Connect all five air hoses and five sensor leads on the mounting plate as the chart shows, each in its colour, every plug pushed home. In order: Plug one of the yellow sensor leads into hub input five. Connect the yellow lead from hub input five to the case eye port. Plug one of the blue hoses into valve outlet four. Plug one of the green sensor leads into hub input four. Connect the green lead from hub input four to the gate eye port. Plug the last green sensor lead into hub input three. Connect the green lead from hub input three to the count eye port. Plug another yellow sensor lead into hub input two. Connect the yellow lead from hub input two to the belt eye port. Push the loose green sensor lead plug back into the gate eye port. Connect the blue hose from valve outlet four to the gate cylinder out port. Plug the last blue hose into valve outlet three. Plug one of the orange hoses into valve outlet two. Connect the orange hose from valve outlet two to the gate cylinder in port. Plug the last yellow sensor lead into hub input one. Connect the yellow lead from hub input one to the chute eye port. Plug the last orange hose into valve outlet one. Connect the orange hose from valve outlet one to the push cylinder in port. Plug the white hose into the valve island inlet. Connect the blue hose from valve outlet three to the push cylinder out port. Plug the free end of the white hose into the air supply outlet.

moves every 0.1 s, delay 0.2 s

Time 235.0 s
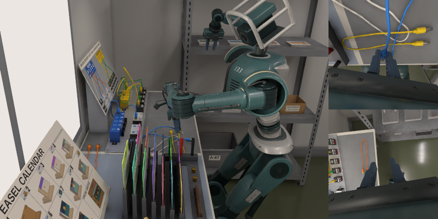C524 R572616725495594534599500515032e647586709 L521683600514599499527497596014e523620525

L446481524507501521500
L446482524507501521500
L446482524507501521500e499491515
L446484524506501522500e500492515
L446486524506501522500e500497517
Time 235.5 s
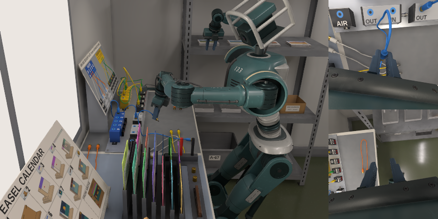C524 R572616724495594534599500515032e647586709 L492673613475596512530496595014e522612531

L445488524507501522500e500503518
L446491523507501524500e500507519
L448496522507501526500e501511518
L454500520507501527500
L467509514507501526500
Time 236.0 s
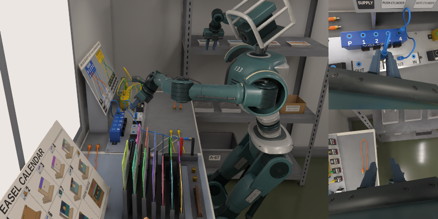C524 R572616724495594534599500515032e647585709 L463666626439576523532497595014e522611542

L479517509506501522500
L481520507504501513500
L480517508
L483510506500500501500
L488505504
